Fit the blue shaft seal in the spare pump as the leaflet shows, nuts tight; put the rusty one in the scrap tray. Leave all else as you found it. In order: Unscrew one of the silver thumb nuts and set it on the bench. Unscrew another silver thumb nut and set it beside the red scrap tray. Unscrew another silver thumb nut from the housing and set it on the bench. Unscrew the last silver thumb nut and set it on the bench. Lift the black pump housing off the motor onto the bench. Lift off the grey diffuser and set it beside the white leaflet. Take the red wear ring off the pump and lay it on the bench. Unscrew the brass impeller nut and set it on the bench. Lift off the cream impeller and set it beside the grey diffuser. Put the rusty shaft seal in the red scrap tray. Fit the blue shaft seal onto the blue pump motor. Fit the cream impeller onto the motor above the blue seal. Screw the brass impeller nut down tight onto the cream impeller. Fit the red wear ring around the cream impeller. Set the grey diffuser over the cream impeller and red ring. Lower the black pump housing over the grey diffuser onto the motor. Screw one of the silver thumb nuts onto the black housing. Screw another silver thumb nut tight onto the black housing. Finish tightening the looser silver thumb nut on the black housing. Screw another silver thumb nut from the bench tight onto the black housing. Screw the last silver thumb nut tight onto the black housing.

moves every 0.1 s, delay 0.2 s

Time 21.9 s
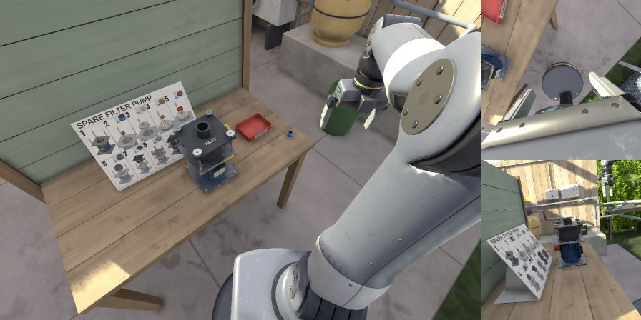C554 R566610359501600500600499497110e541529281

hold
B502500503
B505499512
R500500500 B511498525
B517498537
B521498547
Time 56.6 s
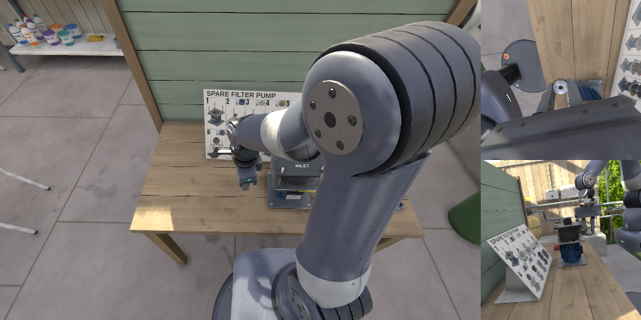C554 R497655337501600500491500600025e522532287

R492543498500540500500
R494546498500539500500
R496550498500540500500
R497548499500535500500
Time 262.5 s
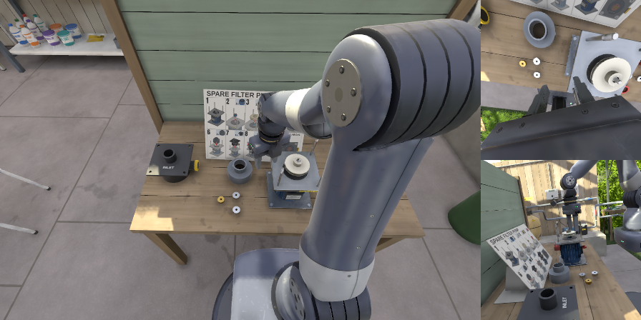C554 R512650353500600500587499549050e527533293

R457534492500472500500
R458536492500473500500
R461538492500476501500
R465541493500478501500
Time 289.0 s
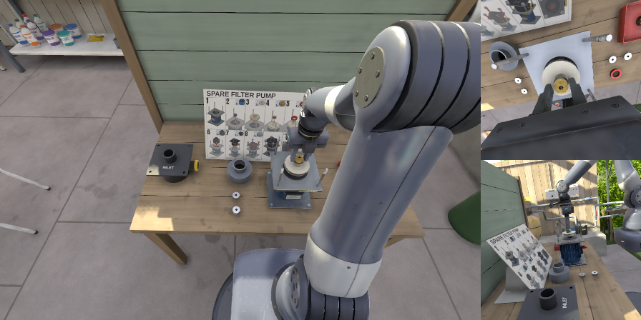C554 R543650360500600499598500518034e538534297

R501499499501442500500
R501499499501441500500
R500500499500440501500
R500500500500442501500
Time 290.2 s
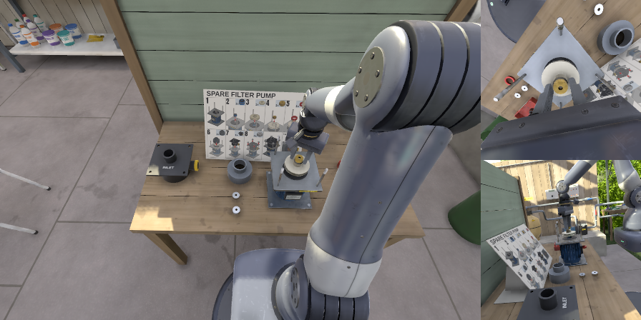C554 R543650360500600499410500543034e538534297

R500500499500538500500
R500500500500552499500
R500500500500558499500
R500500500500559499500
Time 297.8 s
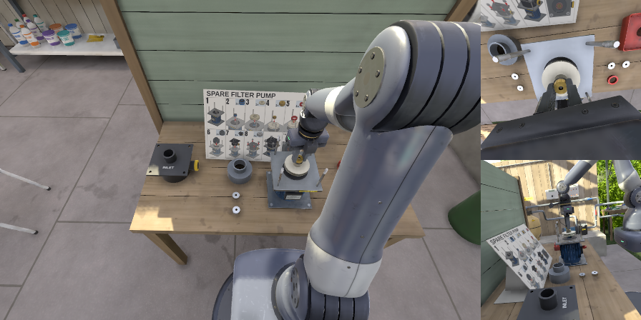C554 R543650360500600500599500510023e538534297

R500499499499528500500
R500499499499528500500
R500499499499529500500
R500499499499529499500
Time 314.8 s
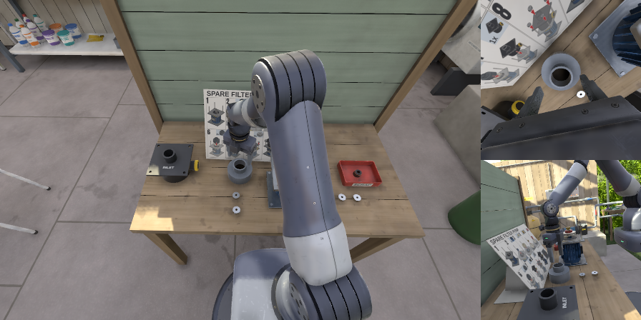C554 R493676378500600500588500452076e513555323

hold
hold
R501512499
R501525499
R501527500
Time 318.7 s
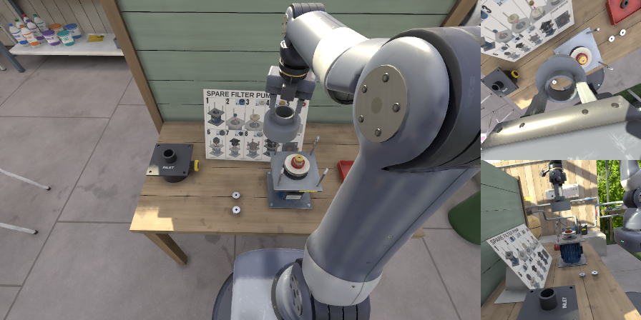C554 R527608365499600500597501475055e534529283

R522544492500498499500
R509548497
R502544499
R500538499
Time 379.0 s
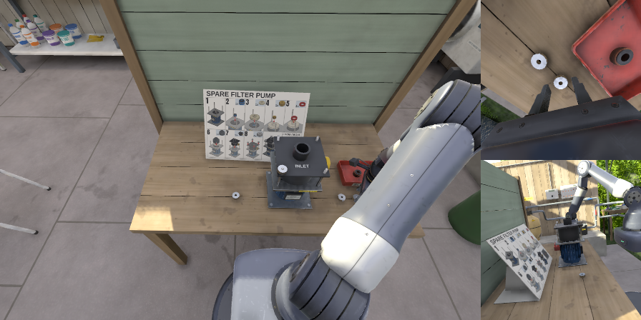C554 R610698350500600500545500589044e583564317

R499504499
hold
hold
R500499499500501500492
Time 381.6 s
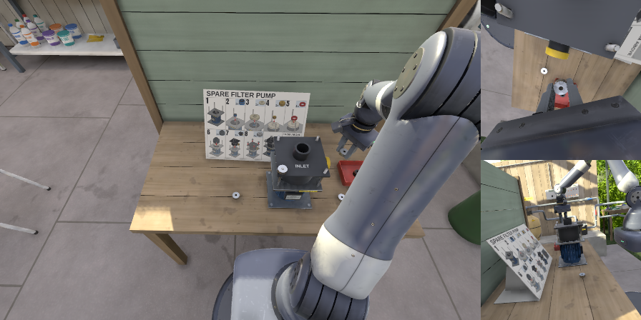C554 R579646366500600500441500581025e553539302

R467467518500478501500
R473479515500484501500
R479489511500489501500
R489506505500495500500
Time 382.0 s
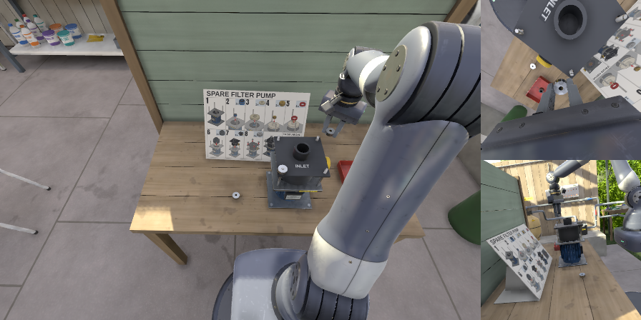C554 R564631374500600500416500554025e546536299

R496518502500498500500
R500518500
R501512499
R500505499501500500500
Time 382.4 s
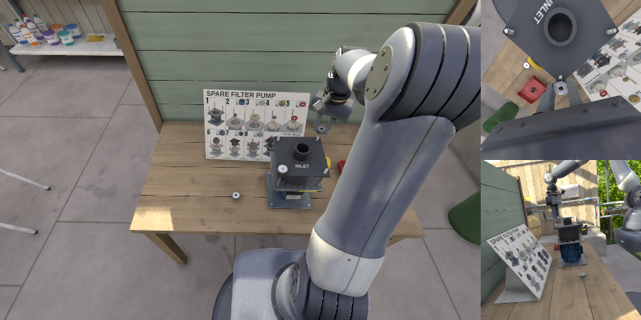C554 R560634376500600499412500547025e544537302

R500501499
hold
hold
hold
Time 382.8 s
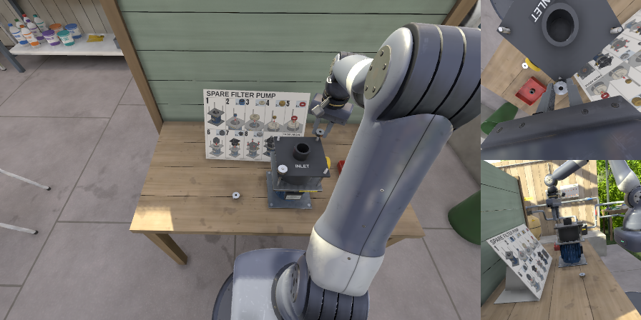C554 R560637376500600500412500547025e544537303

hold
R500500499
R500502499
R500504498
R500504499
R500503499
R500502499
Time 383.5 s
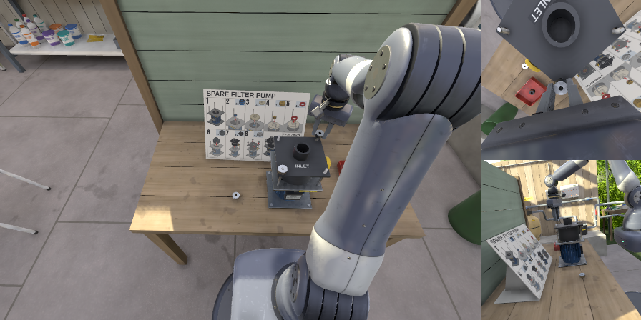C554 R560638376500600500412500547025e544537303

R500501499
hold
hold
R500500500500501500500
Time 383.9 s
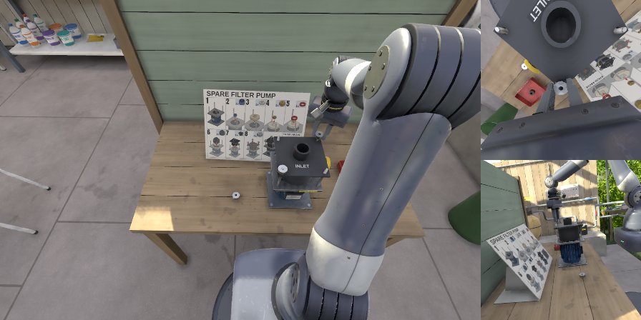C554 R559639376500600500412500547025e544538304

R500500500500509500500
R500501499500519500500
R500501499500531500500
R500502500499540500500
R500502500499544500500
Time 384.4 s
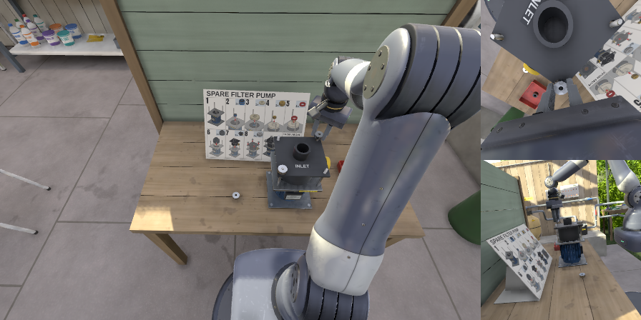C554 R559639376500600500420500560025e544538304

R500501500500545500500
R500501500500546500500
R500501500500545499500
R500501500500545499500
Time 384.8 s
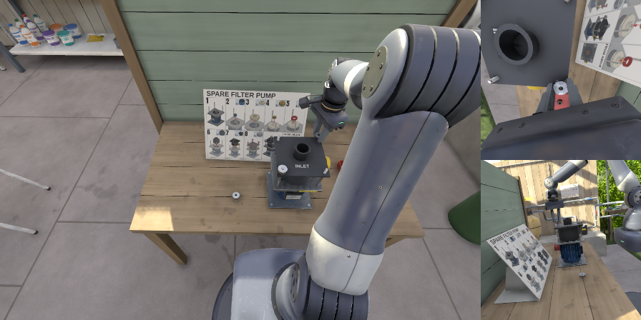C554 R559640376500600500473500596025e545538305

R500501500500544500500
R500500501500545500500
R500501501500546500500
R501501501500546500500
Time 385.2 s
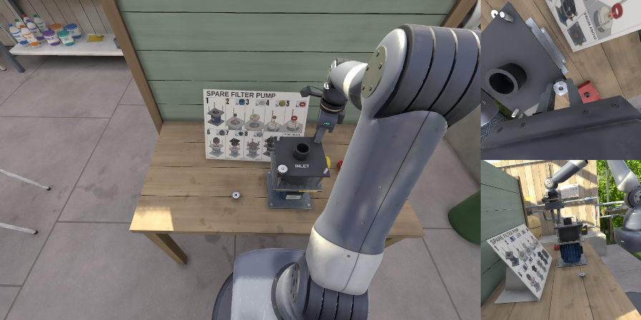C554 R559641376500600500539500592025e545539305

R501502501500545500500
R501501501500545500500
R501501501500545499500
R501501501500545499500
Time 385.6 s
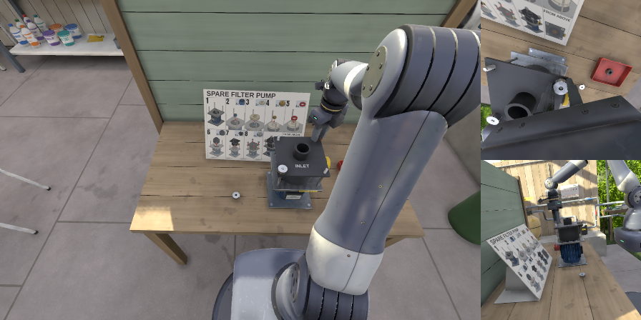C554 R560641376500600500589500545025e545539305

R501501500500545500500
R501501500500546500500
R501501500499546499500
R501501500499545500500
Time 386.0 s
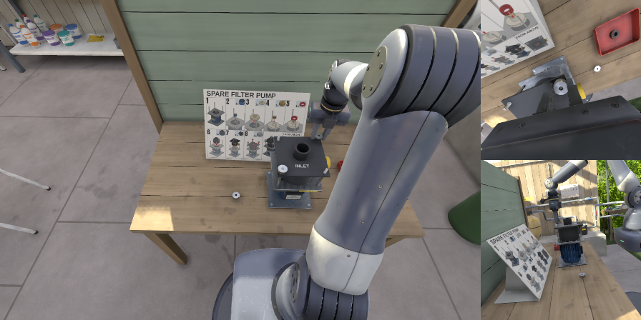C554 R560641376500600500598500478025e545538305

R501501500500545500500
R501501500500545499500
R501501500499545499500
R501501500499546500500
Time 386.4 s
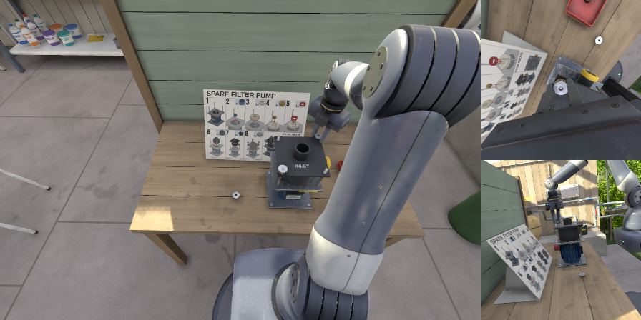C554 R560641376500600500561500421025e545538305

R501501499499546499500
R501501499499545499500
R501501499499545500500
R501501499499545500500
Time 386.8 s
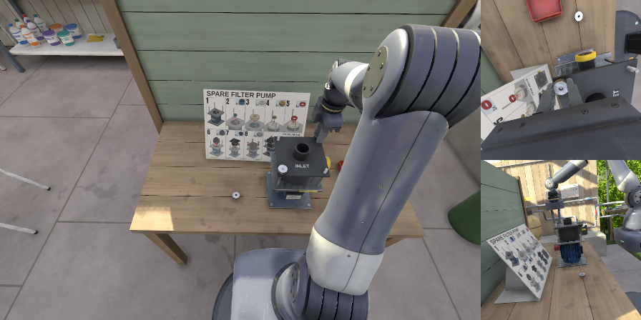C554 R560641376500600500496500400025e545538305

R501501499499545500500
R501501499499545500500
R500501499499546500500
R500501499499545500500
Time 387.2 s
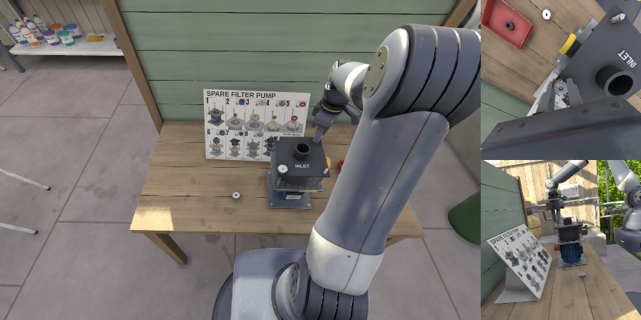C554 R560641376500600501434500425025e545538305

R500501499499537500500
R500501499499527500500
R500501499499515500500
R500501499499505500500
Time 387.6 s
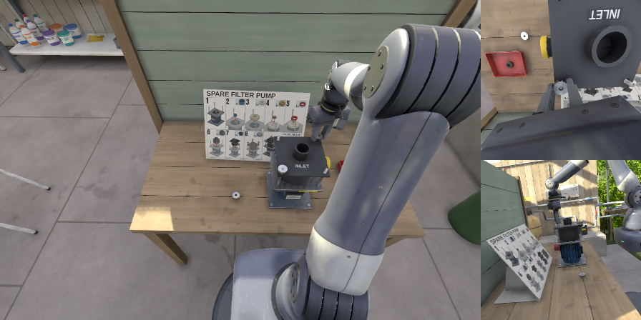C554 R560641376500600501402500480025e545538305

hold
hold
R500501499499494500511
R500501499499485500500
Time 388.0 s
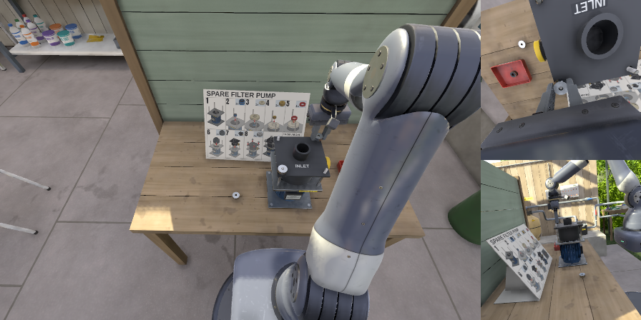C554 R560641376500600501400500494025e545538305

R500501499499468500500
R501500499499452500500
R501499499500445501500
R500499500500444501500
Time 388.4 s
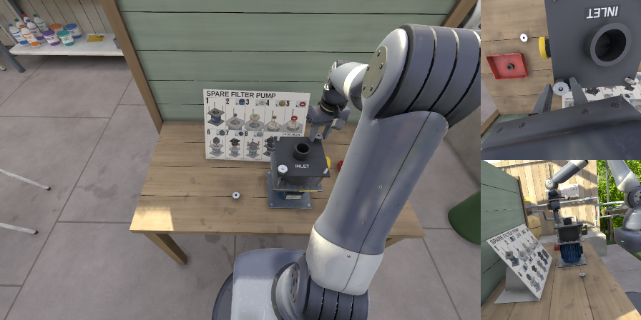C554 R560642376500600500405500469036e545538305

R500499500500445501500
R500500499500445501500
R501500499501444501500
R500499499501443500500
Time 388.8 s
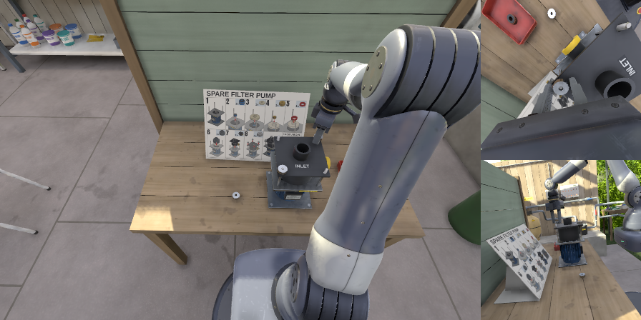C554 R560642376500600499459499409036e545539305

R500499499501444500500
R500499500500444501500
R501500500500445501500
R500500499500444500500
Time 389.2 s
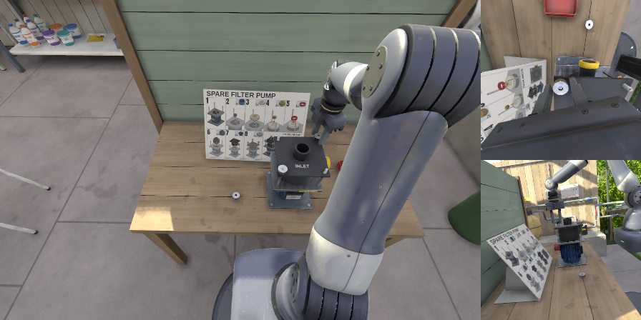C554 R560642376500600500542500409036e545538305

R500499499500444500500
R500499499500444501500
R501500499500445501500
R500500499501445501500
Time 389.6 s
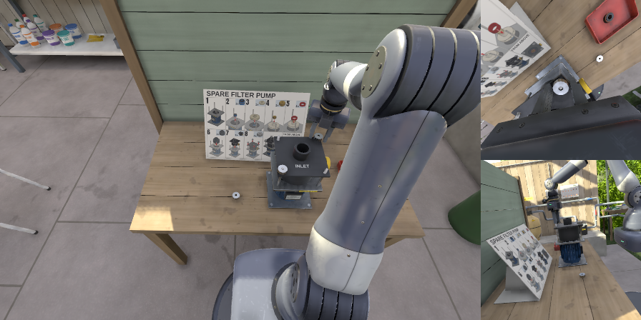C554 R560642376500600499596499472036e545539305

R500499500501444501500
R500499500500444501500
R500499499500445500500
R500499499501444501500
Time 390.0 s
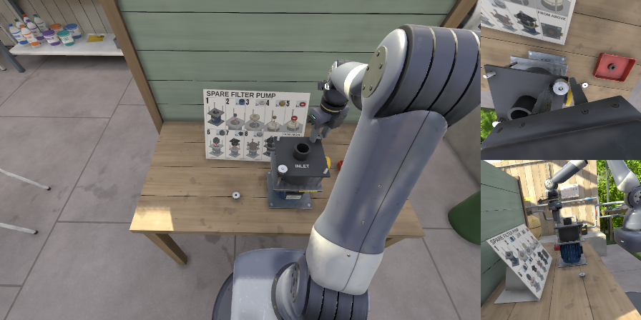C554 R560642376500600500584501554036e545539305

R500499499501443501500
R501500499500444501500
R500500499500444500500
R500499500501445501500
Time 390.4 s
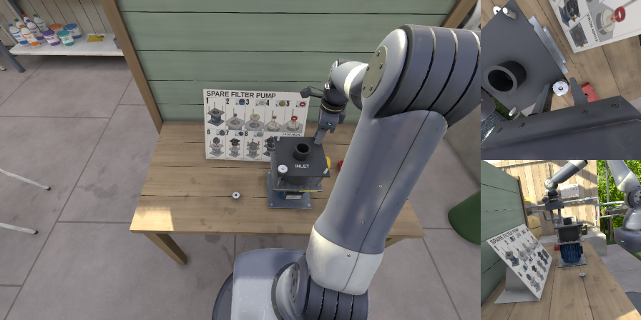C554 R560641376499600499516501599036e545539305

R500499500501444501500
R501499499500447501500
R500500499500462501500
R500500499501481500464
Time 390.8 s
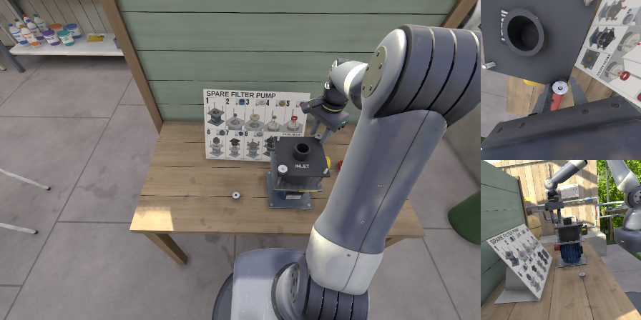C554 R560641376500600499436500577036e545539306

R500500499500501500500
R500499499500519500500
R501499500500538499500
R501499500500552499500
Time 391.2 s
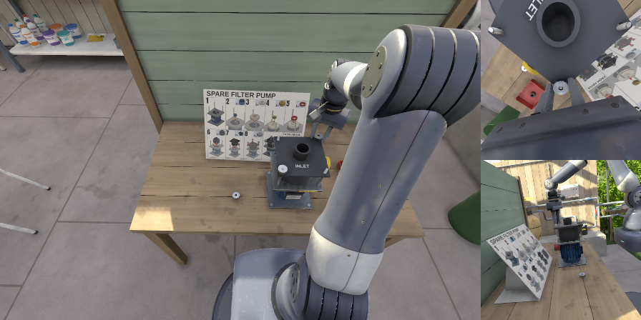C554 R560641376500600499415500552027e545539306

R500499500499558499500
R500499499499558499500
R500499500499559499500
R500499500499559499500
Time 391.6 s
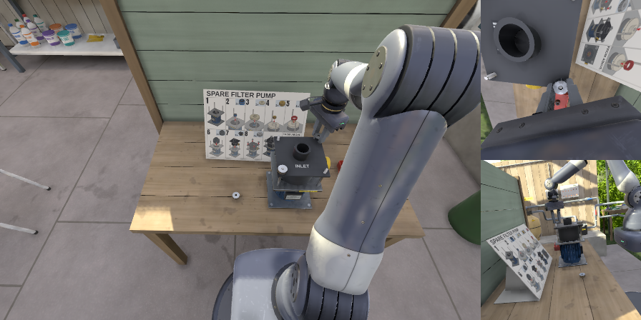C554 R560641376499600499469501595025e545539306

R500499500498559498500
R500499500498558499500
R500499500499559499500
R500499500499558499500
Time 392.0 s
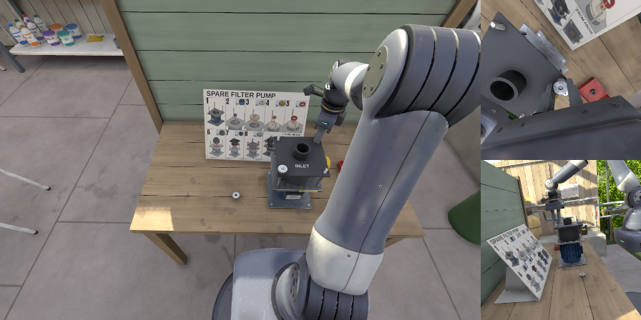C554 R560642376500600500555501584025e545539305

R500499501499559499500
R500499501499558499500
R501499501499558499500
R501499501499559499500
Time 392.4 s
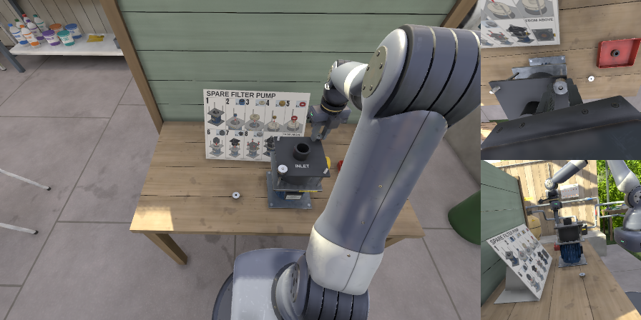C554 R560642376500600499600500509025e545539305

R501499501500559499500
R501499501500558498500
R501499501499559498500
R501499500499558498500
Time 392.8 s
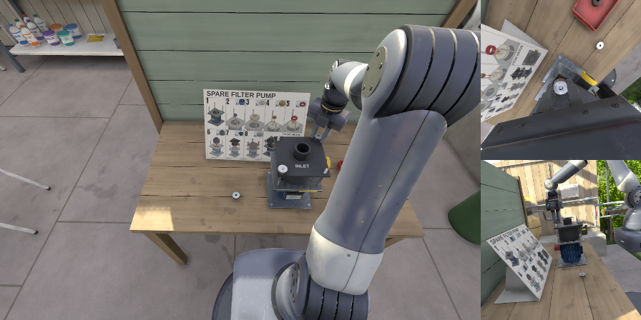C554 R560642376499600499570500429025e545539306

R502499500499558498500
R502499500498560498500
R502499500498559498500
R501499500498559499500
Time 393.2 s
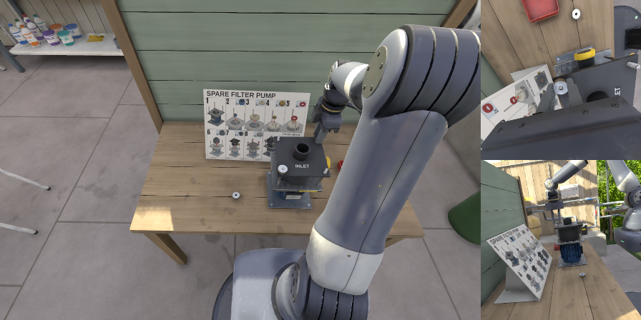C554 R560642376499600500488500401025e545539305

R501499499499559499500
R501499499499557499500
R501499499498545499500
R501499499498529499500
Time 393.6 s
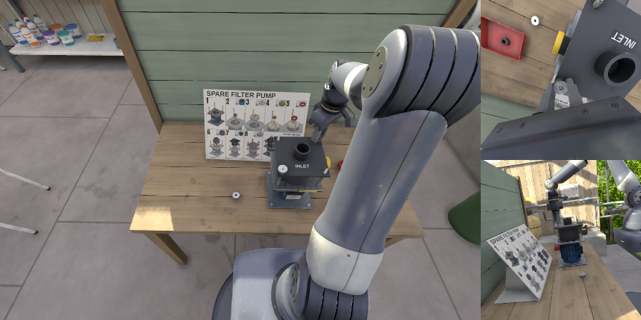C554 R560642376499600500415499447025e545539305

R501499499499514499500
hold
R501499499500501500500
hold
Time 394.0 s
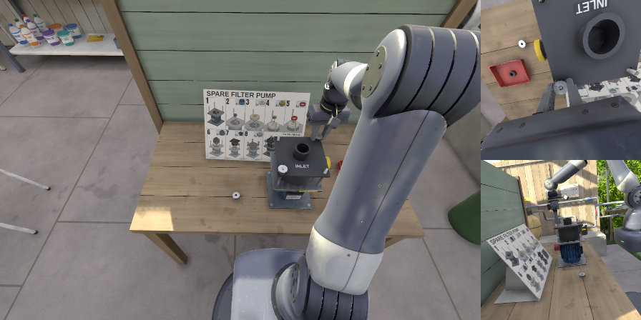C554 R560642376500600499400500492025e545539306

hold
R501499499500489500511
R501499499500477500500
R500499499500462500500
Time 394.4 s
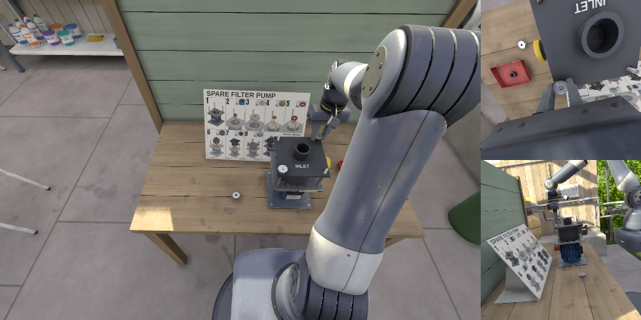C554 R560642376499600499400499493025e545539306

R500500499500448501500
R500500499500443501500
R500500499501441501500
R500499499501441501500
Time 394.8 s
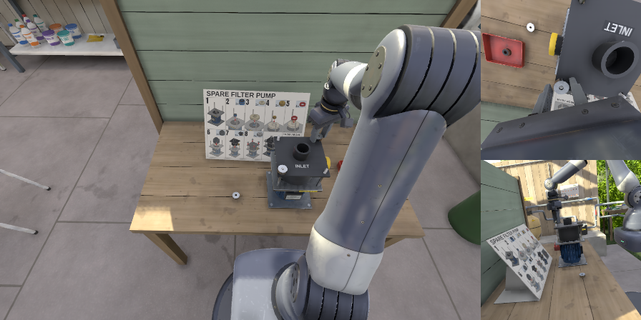C554 R560642376500600499418499442036e545539306

R500499499500441501500
R500499500500441501500
R500500500500441501500
R500500499501442501500
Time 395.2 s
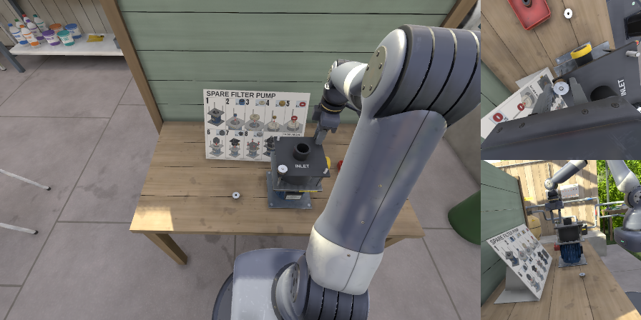C554 R560642376500600499494499400036e545539306

R500499499501441501500
R500499499500441501500
R500499499500442501500
R500499499500441501500
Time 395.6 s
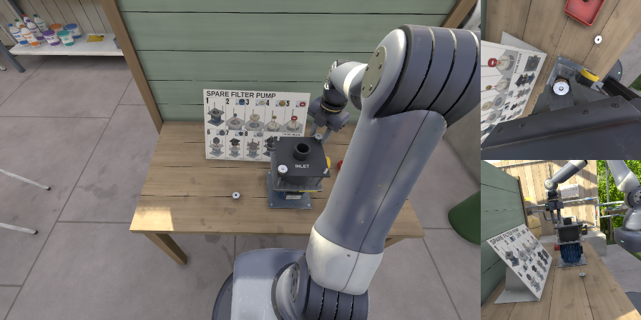C554 R560642376500600499574500433036e545539305

R501499499501441501500
R501500500501441501500
R500500499500441501500
R500499499500441501500
